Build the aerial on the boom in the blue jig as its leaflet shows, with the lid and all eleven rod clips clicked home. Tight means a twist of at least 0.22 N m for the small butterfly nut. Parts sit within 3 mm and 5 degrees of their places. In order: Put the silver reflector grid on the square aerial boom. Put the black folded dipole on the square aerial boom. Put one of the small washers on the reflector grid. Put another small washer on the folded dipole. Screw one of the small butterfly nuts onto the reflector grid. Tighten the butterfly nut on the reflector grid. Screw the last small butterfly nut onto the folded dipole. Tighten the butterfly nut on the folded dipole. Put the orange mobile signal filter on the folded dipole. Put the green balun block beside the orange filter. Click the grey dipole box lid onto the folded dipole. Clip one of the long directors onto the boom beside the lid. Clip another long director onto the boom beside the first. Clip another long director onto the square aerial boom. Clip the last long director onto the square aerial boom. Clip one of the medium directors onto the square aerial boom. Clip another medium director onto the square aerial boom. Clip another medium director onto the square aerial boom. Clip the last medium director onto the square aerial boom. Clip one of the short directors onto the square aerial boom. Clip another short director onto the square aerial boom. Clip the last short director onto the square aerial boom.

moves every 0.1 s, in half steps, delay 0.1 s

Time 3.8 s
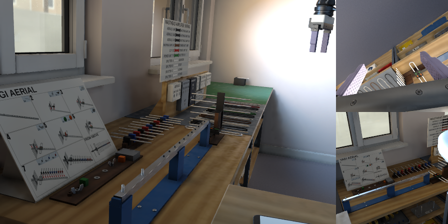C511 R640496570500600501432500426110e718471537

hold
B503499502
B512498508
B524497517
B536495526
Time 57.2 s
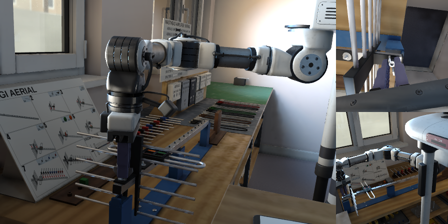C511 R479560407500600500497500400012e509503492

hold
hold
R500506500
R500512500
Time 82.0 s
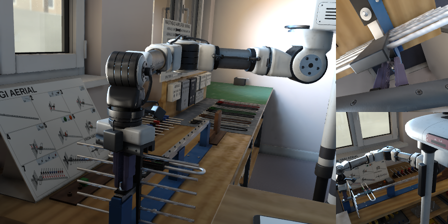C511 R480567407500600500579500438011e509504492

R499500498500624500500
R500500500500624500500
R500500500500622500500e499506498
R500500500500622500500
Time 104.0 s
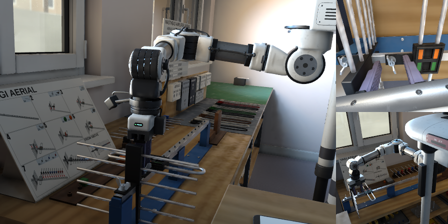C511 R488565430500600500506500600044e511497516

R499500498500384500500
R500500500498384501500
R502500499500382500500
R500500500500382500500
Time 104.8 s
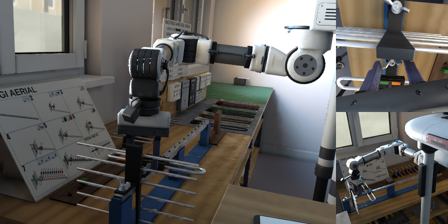C511 R488565429500600500400500495044e510500516

R500500500500384500500
R502500499499384498500
R500502500499390498460
R500502500500430500460
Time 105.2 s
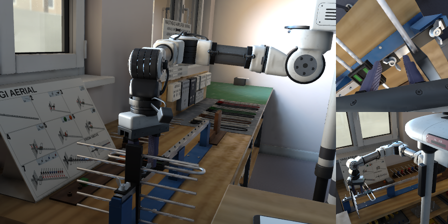C511 R488565429500600500437500422044e510501516

R500500500500472500460
hold
R500500500500500500464
hold
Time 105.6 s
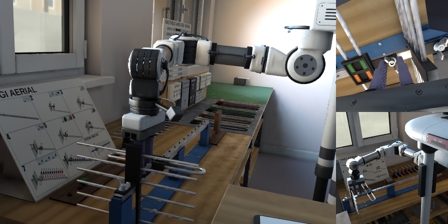C511 R488565429500600500455500410015e510501516

hold
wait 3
R500500500500548500500e500504500
R500500500500594500500
R500500500500616500500
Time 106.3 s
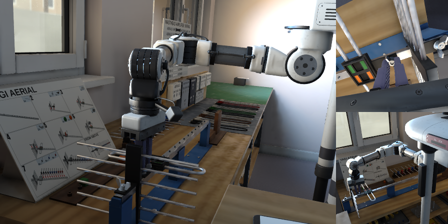C511 R488565429500600500445500417011e510501516

R500500500501616502500
R498500501501616502500
R498500501500618500500e500498500
R498500501502618499500
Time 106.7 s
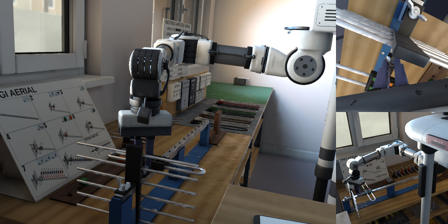C511 R488565429500600499401500484011e510500516

R498500501503618500500
R498500501503616500500
R498500501501616502500e500496500
R498500501501618502500
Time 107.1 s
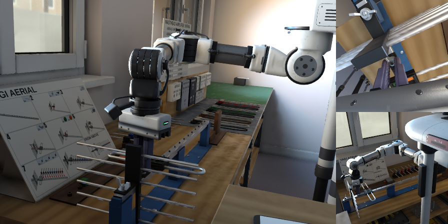C511 R487566429500600499423500564011e511499516

R498500501503618500500
R498500501503618500500
R500500500503616500500
R501500502501616502500
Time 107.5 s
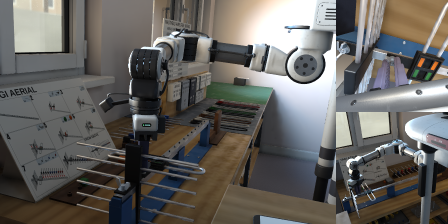C511 R487566429500600500497500600011e511498516

R501500502501618502500e500498500
R501500502502618499500
R500500500502618499500
R500500500502616499500
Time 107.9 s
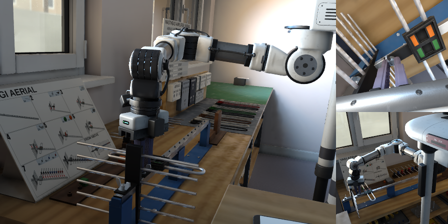C511 R487566429500600500572500569011e511497516

R501500502503608500500
R501500502503570500500
R501500502502528499500
hold
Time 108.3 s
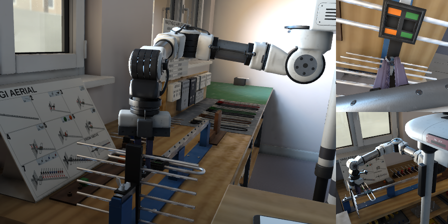C511 R488566429500600500600500505011e511495516

hold
R501500502500500500533
hold
hold
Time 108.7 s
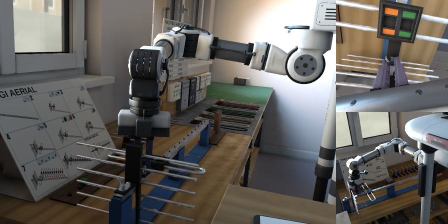C511 R488566429500600500600500503011e511495516

R500500500
hold
hold
R500500500500474500500
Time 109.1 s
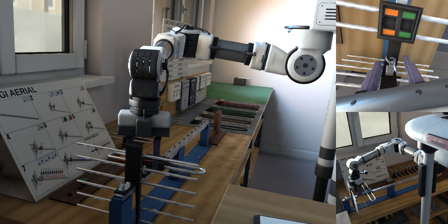C511 R488566430500600500600500503044e511495516

R500500500500426500500
R500500500500390500500
R500500500500378500500
R500500500500376500500
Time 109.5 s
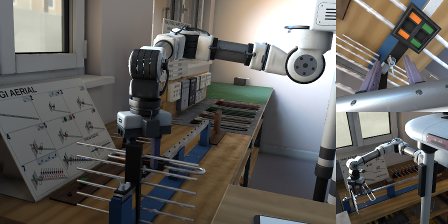C511 R488566430500600500583500555044e511496516

R500500500500376500500
R500500500499376498500
R500500500499378498500
R500500500499378498500
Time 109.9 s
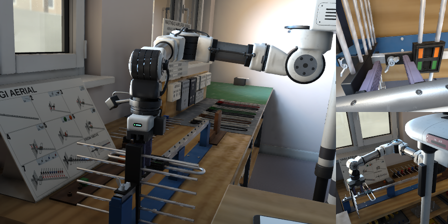C511 R488566430500600500509500600044e511498516

R502500499498376501500
R500500500498376501500
R500500500500376500500
R500500500499378498500
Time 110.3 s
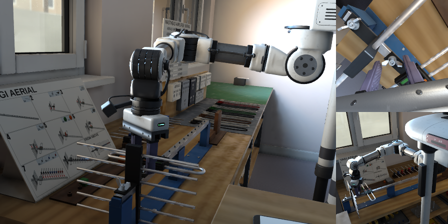C511 R488566430499600500428500570044e511499516

R499500498499378498500
R500500500500376500500e499514498
R500500500500376500500
R502500499499376498500
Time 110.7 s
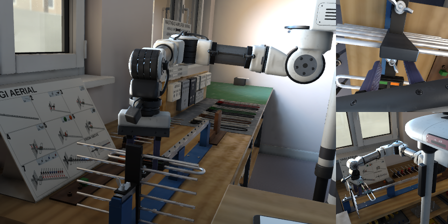C511 R488566429500600500401500488044e510501516

R500500500499376498500
R500500500500376500500
R500500500500378500500
R500500500500378500500
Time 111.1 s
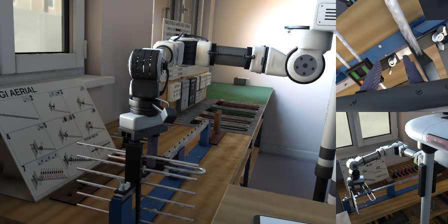C511 R488566429500600500447500415044e510502516

R500500500499376498500
R500500500499376498500
R500500500499376498500
R500500500500378500500
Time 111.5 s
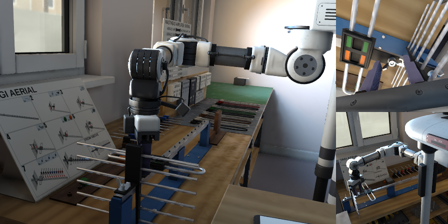C511 R488566429501600500532500405044e510502516

R500500500500378500500
R500500500500402500460
R500500500499450498460
R500500500500486500460
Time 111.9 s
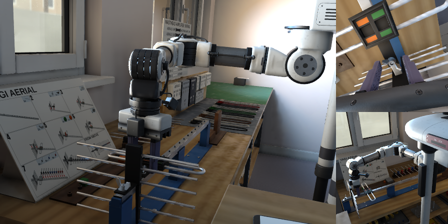C511 R488566430500600501588500453044e510502516

R500500500500500500460
R500500500500500500473
hold
hold
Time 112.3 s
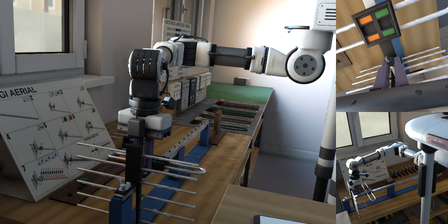C511 R488566430500600500589500455011e510503516

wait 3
R500500500500550500500
R500500500501600502500
R500500500501622502500e500500500
R500500500500622500500
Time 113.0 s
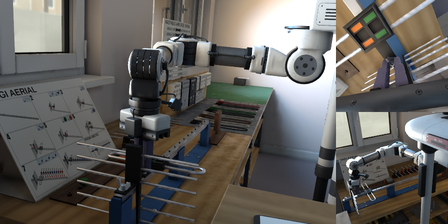C511 R488566430500600500569500427011e510502516

R499500498500624500500
R499500498501624502500
R500500500501624502500
R500500500501624502500e500502500
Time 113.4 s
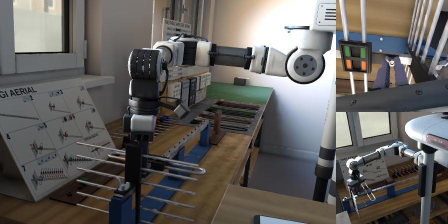C511 R488566429500600500487500401011e510502516

R500500500502624499500
R498500501502624499500
R498500501501624502500
R498500501501624502500
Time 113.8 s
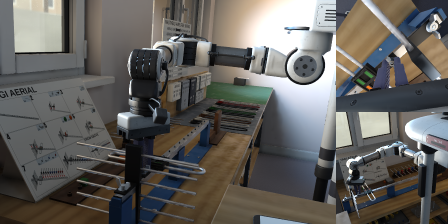C511 R488566429501600499415500448011e510502516

R498500501503622500500
R498500501502622499500
R500500500501624502500
R500500500501624502500e500496500
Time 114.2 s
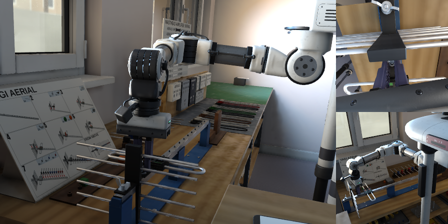C511 R487566429500600499405500533011e510500516

R500500503501624502500
R500500503500624500500
R500500503503624500500
R501500502503624500500
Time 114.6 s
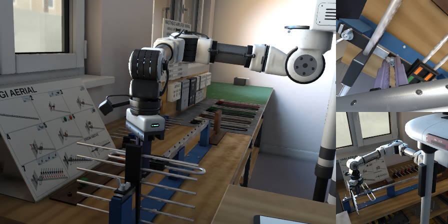C511 R487566429500600499466500594011e511499516

R501500502503624500500e499498496
R501500502500624500500
R501500502500624500500
R501500502502622499500
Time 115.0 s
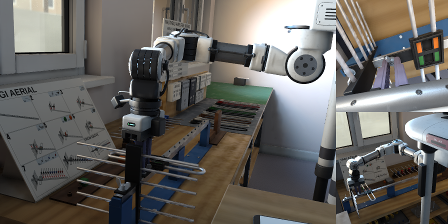C511 R487566429500600500552500585011e511498516

R501500502503622500500
R500500500503616500500
R500500500502576499500
hold
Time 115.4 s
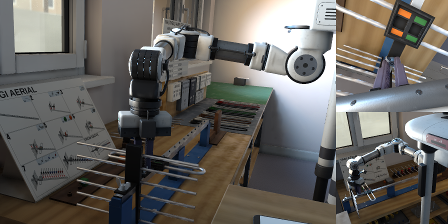C511 R487566430500600500599500516011e511496516

hold
R500500500501500502500
hold
hold
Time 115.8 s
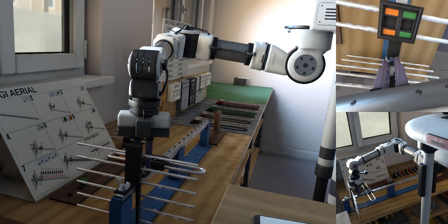C511 R488566430500600500600500503011e511495515

R500500500500500500533
hold
hold
hold
hold
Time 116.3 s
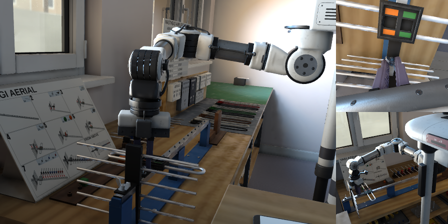C511 R488566430500600500600500503021e511495515

hold
R500500500500492500500
R500500500500450500500
R500500500499406498500
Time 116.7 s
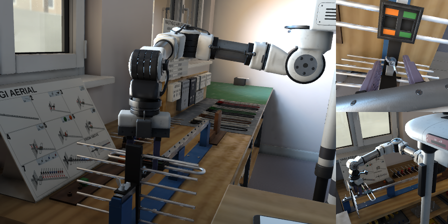C511 R488566430500600500600500505044e511495515

R500500500499382498500
R500500500500378500500
R500500500500376500500
R502500499500376500500
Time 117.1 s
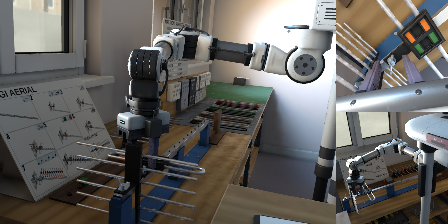C511 R487566430500600500569500572044e511497516

R500500500499376498500e500512503
R500500500499376498500
R500500500500378500500
R500500500498378501500
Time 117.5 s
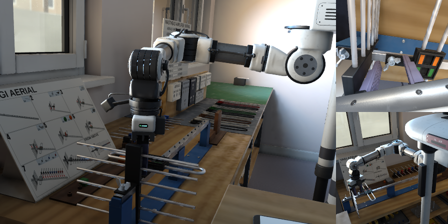C511 R488566430500600500487500599044e510499516

R500500500497376500500
R500500500499376498500
R500500500500376500500
R500500500500376500500
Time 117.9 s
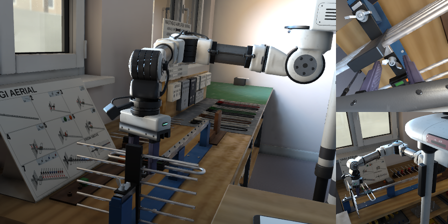C511 R488566430500600500415500552044e510500516

R500500500499376498500
R500500500499378498500
R502500499500378500500
R502500499500376500500
